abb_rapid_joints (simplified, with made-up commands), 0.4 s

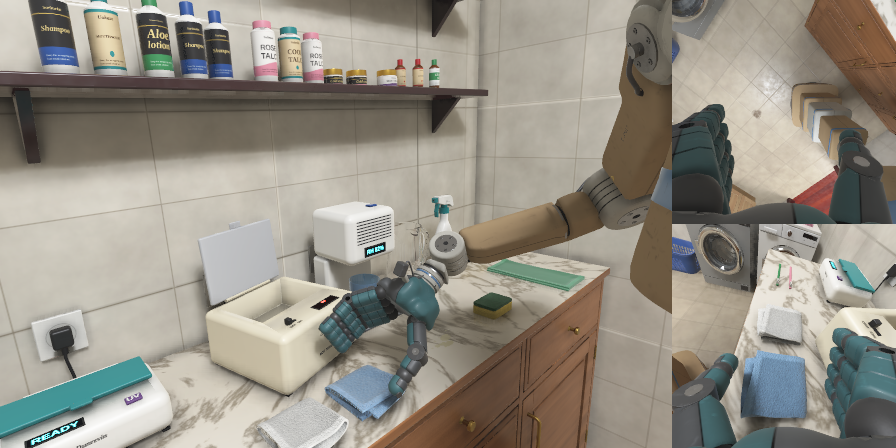R joints -22 45 97 100 -40 1, 404 -387 929, 65 50 -57, 71 -66 23, 135, tips 0 -82 180, 43 79 184, 14 79 184, -14 79 184, -43 79 184. L joints 18 109 139 -64 87 -39, 282 337 1287, 0 0 -100, 0 -100 0, 156, tips 0 97 180, 43 -93 183, 14 -93 183, -14 -93 183, -43 -93 183. Torso joints 689. Camera 378 278 1339, 10 -97 -23, -99 -9 -5
T_ROB_R: MoveAbsJ [-22.1,45.1,96.7,99.7,-39.7,1.2], v10, fine, tool0;
T_ROB_R: g_MoveTo 134.7;
T_ROB_R: Set_thumb [0.0,-81.9,180.3];
T_ROB_R: Set_index [42.7,78.6,184.0];
T_ROB_R: Set_middle [14.2,78.6,184.0];
T_ROB_R: Set_ring [-14.2,78.6,184.0];
T_ROB_R: Set_little [-42.7,78.6,184.0];
T_ROB_L: MoveAbsJ [18.3,109.2,139.4,-64.0,87.1,-38.9], v10, fine, tool0;
T_ROB_L: g_MoveTo 156.4;
T_ROB_L: Set_thumb [0.0,96.6,180.2];
T_ROB_L: Set_index [42.7,-93.3,183.4];
T_ROB_L: Set_middle [14.2,-93.3,183.4];
T_ROB_L: Set_ring [-14.2,-93.3,183.4];
T_ROB_L: Set_little [-42.7,-93.3,183.4];
Set_torso [688.9];

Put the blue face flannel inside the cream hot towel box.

T_ROB_R: MoveAbsJ [-20.2,41.1,91.3,99.7,-41.4,-4.1], v80, fine, tool0;
T_ROB_R: g_MoveTo 124.2;
T_ROB_R: Set_thumb [0.0,-75.2,180.4];
T_ROB_R: Set_index [42.7,72.6,183.2];
T_ROB_R: Set_middle [14.2,72.6,183.2];
T_ROB_R: Set_ring [-14.2,72.6,183.2];
T_ROB_R: Set_little [-42.7,72.6,183.2];
T_ROB_L: MoveAbsJ [19.1,107.5,139.4,-64.5,88.7,-38.1], v20, fine, tool0;
